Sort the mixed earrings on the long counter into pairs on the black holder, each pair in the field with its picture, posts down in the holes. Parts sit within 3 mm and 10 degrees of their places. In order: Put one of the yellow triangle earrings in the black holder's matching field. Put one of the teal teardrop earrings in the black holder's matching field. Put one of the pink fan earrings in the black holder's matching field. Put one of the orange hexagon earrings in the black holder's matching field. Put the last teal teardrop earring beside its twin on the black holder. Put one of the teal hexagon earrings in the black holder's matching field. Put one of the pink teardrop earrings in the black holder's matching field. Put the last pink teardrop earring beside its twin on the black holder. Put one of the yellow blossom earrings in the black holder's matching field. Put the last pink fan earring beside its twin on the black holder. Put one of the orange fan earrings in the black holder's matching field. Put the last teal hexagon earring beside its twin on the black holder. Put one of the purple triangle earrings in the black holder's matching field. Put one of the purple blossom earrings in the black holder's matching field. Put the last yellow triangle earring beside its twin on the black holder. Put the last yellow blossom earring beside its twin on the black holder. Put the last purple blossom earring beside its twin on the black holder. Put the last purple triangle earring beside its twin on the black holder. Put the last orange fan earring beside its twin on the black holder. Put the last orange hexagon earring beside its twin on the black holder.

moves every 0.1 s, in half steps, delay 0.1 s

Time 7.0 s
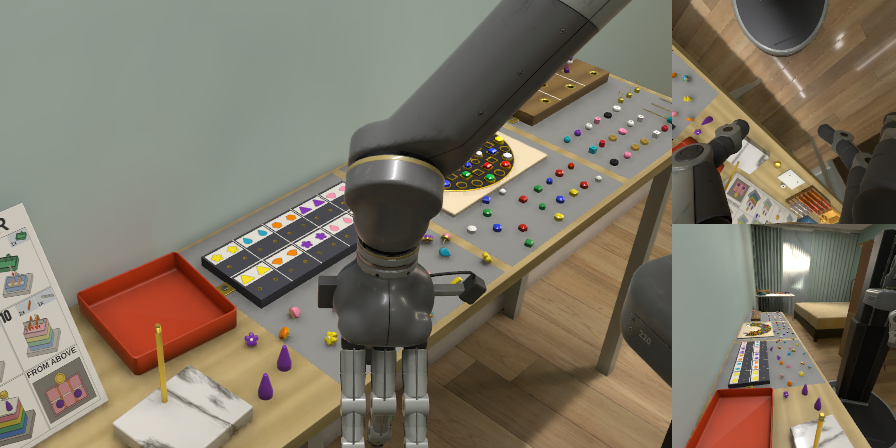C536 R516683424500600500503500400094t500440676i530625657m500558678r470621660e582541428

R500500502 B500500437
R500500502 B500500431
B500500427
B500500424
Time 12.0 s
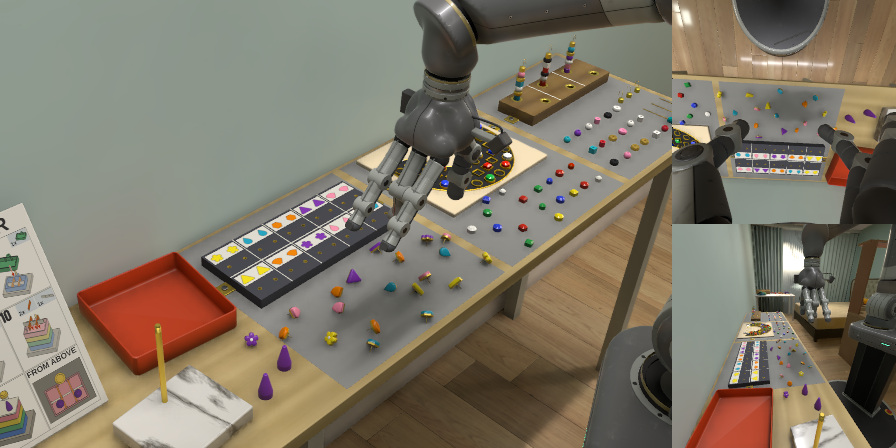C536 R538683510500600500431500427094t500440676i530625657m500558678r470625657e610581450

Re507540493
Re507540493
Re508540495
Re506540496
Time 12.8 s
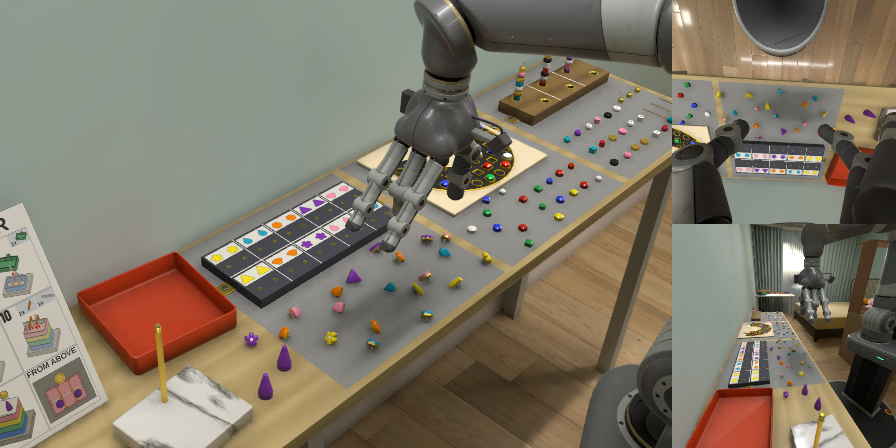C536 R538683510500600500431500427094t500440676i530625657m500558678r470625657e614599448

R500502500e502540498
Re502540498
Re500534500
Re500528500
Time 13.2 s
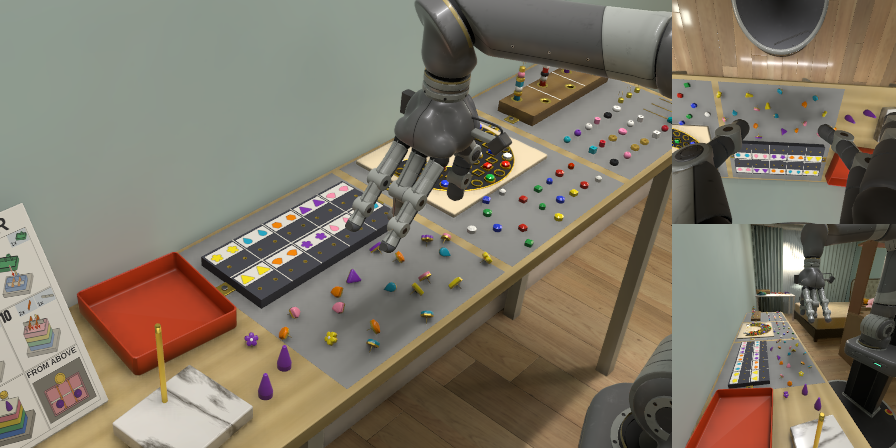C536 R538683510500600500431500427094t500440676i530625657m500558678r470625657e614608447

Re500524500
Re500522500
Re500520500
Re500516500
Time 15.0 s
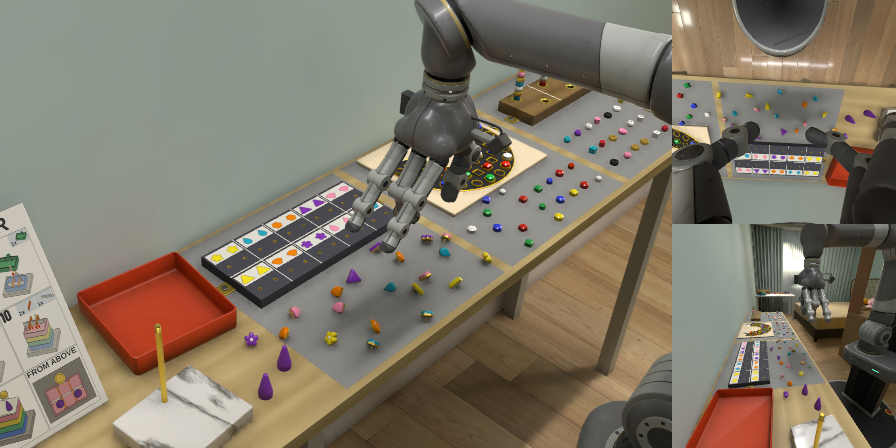C536 R538683510500600500431500427055t500458668i530625657m500536665r470625657e614617447

Rm500490498
Rt500505497m500494500
Rt500503500m500496500
Rt500503502
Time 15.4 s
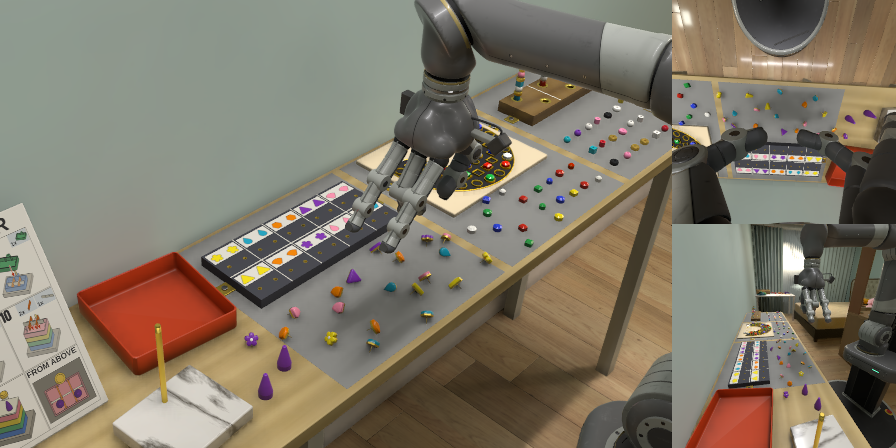C536 R538683510500600500431500427034t500468656i530625657m500526660r470625657e614617447

Rt500505502
Rt500502500i500498502m500493498r500498502
Rt500503500i500499500m500499500r500500501
R504500506498500498500t500503499i500498502m500495498r500498502
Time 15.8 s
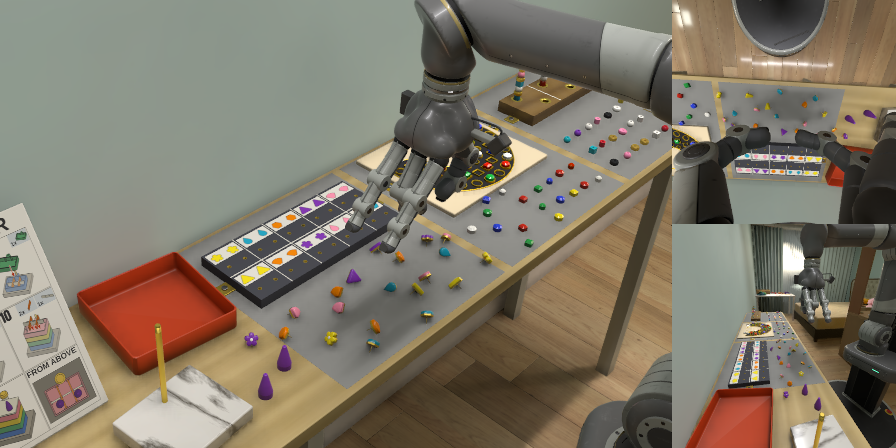C536 R538683510500600500431500427027t500471658i530624657m500522660r470624657e614617447

R513500517492498495500t500502500i500500499m500503500r500500499
R527510534483494489500i500504496
R541526555474492482500i500504496m500503501r500503497
R550566566470490476500
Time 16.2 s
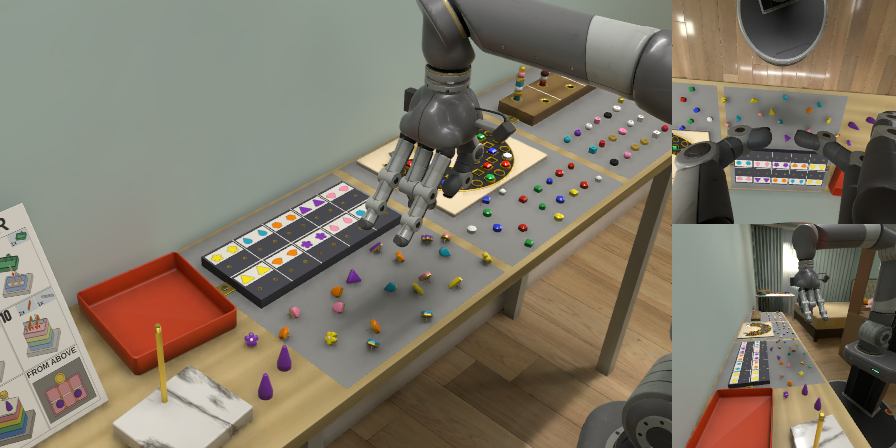C536 R543685515506599491434498425027t500473658i530621660m500523659r470620661e611617451

R552624568468488475500
R545660556472490476500i500505496
R532668541483492483500r500505496
R518634521493496491500i500503497
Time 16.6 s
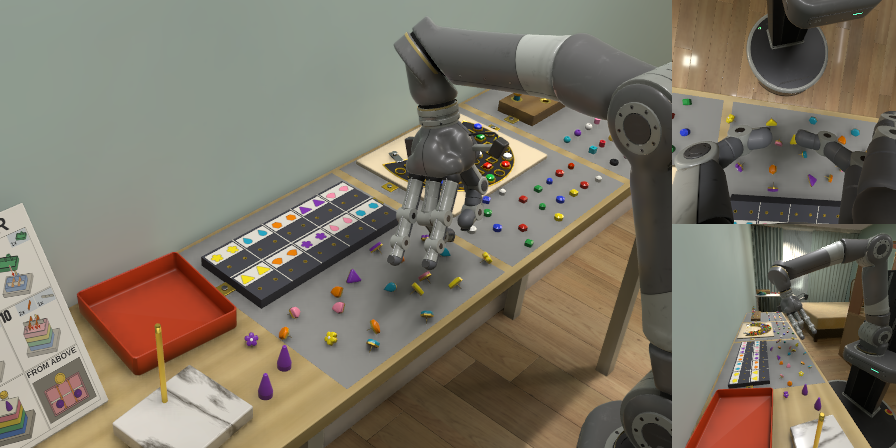C536 R554713528525592470439491421027t500473658i530623658m500524660r470622660e594622469

R506580505r500503497
R502536500502500502500
R500512500
hold
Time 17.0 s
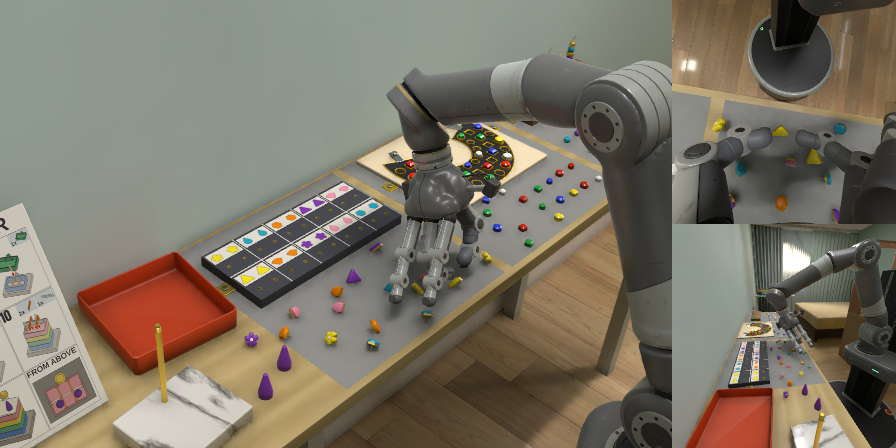C536 R555729530528591468439491421027t500473658i530625657m500524660r470625657e587627477

hold
hold
R500508500500498500500
R500518500
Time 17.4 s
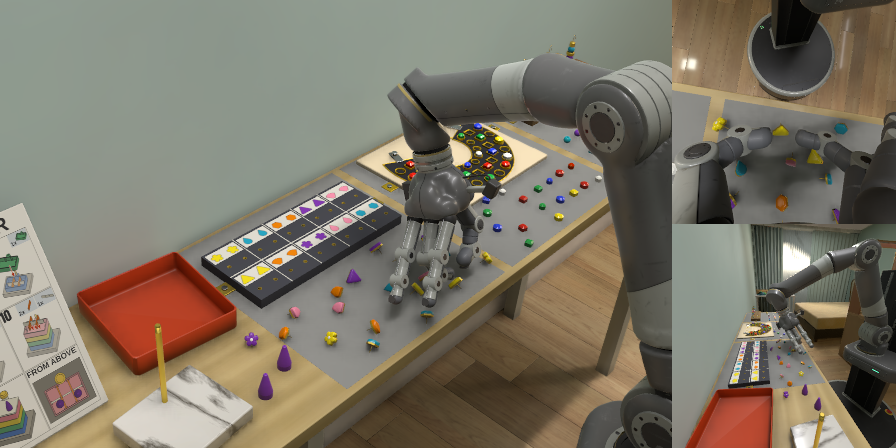C536 R555730530527591469440491421027t500473658i530625657m500524660r470625656e587626477

R500522500500498500500
R500520500
R500516500
R500510502
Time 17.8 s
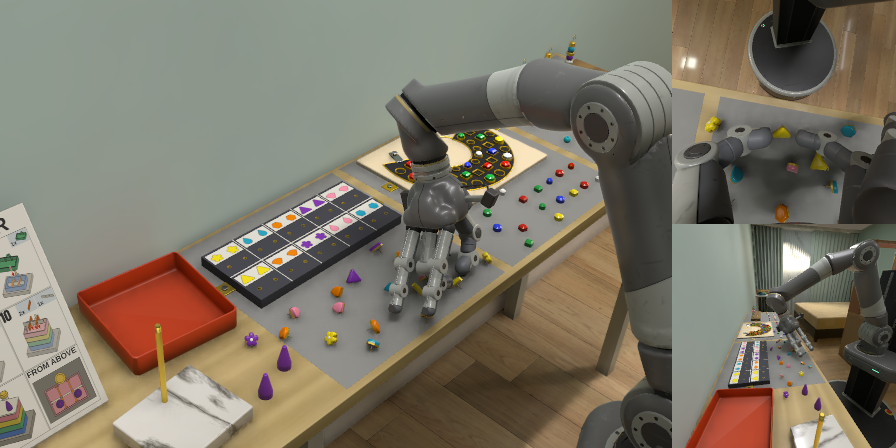C536 R555734530528591469441491420027t500473658i530625657m500524660r470625656e586627478

R500504500
R500502500
hold
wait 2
R500502500t500505500m500495500
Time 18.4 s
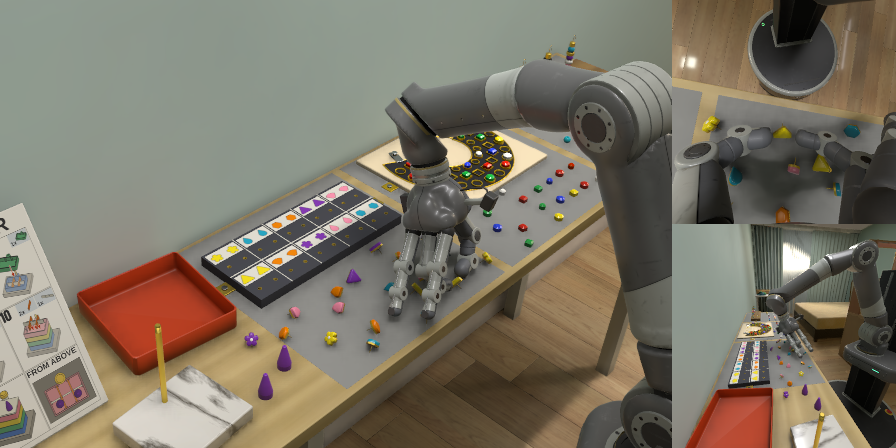C536 R555735530528591469441491420027t500473658i530625657m500524660r470625656e586628479

hold
R500502500
Rt500503500m500495500
Rt500503500m500495500
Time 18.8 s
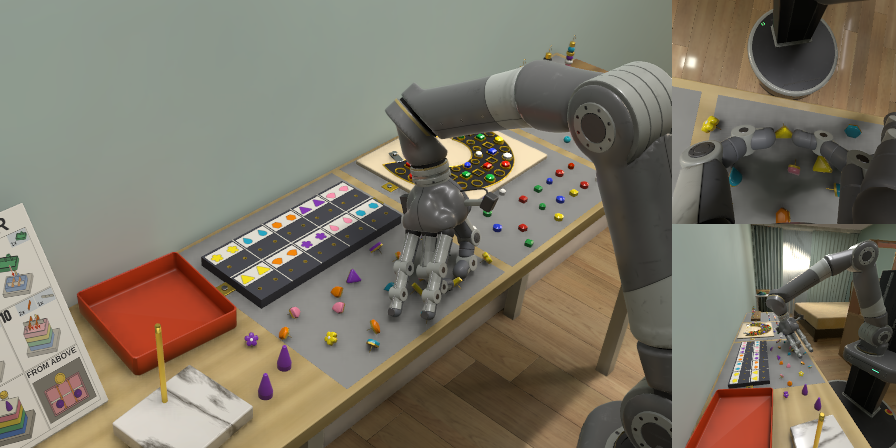C536 R555736530528591469441491420019t500478658i530625657m500520660r470625656e585628479

R500498500t500499500m500499500
R500488500i500497502m500498498r500497503
R500472500500498500500t500500499i500494505m500498498r500493506
R496444498502498502500t500502499i500493505m500497499r500493506
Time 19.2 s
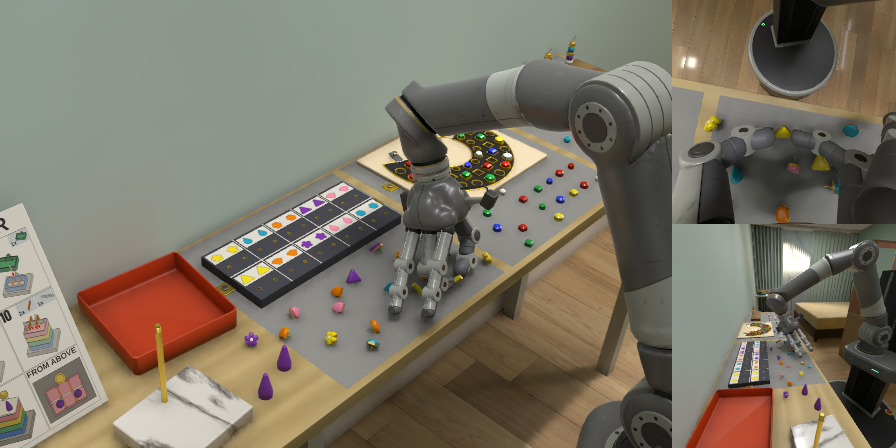C536 R555734530528591469441491420017t500477658i530623658m500518660r470624657e586627478

R488426497502496504500i500495504m500498500
R469438493507490509500i500496504r500495503
R445464489511482515500i500497503r500496503
R420482485514474523500i500496503r500496503
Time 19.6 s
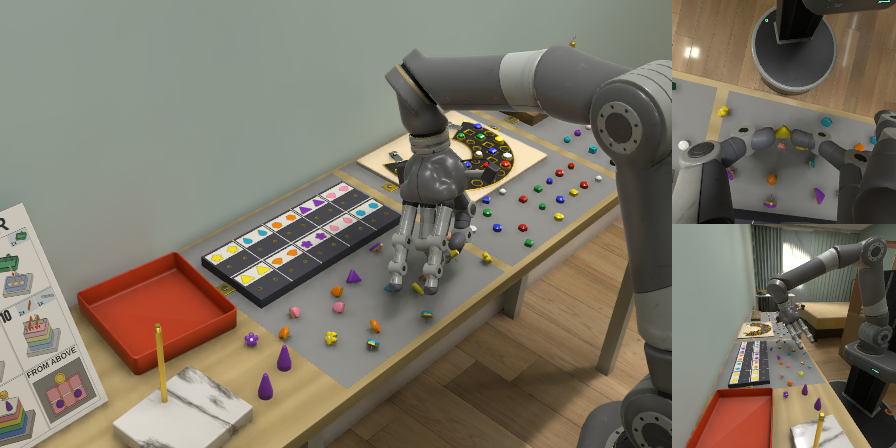C536 R550720529524594475446491416017t500477658i530618663m500518660r470616664e590624473

R402494484517470531500i500497502
R394500481517466537500
R390500481516464541500i500499501m500497499r500499501
R390500481512464543500
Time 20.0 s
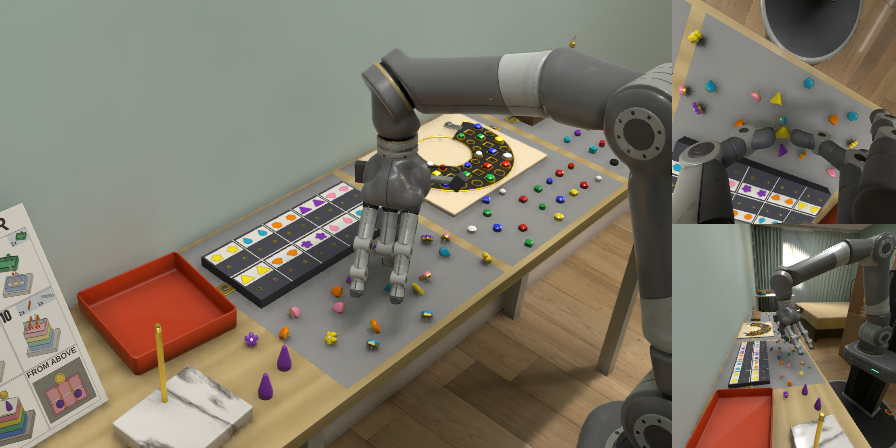C536 R528719526505599490470492405017t500478658i530614665m500518660r470614666e592622467

R390502481508464545500
R390500483506464546500
R390500485504464546500
R393502487500464544500
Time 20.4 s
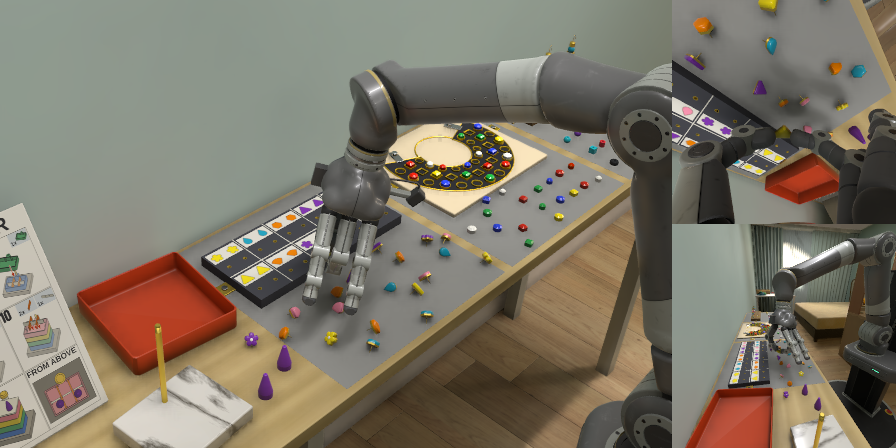C536 R503719522475597493501493400017t500477658i530613666m500518660r470613666e592622466

R401506490495466541500
R427510494497476530500e494520545
R457512496498486520500e512518549
R472510496497490514500e518516551
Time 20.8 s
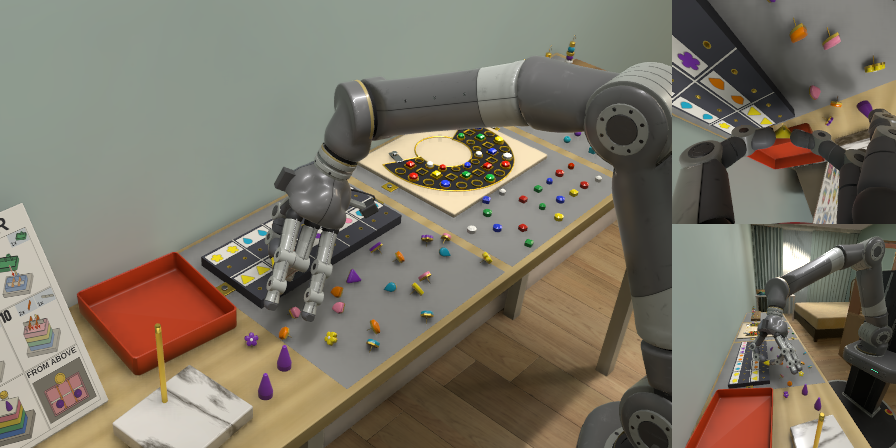C536 R483721519455588484524494403017t500477658i530613666m500518660r470613666e589625474

R474512498497492512500e515516553
R478520500497494510500e510516545
R488526499499496508500e505514536
R494524499498498504500e504510524
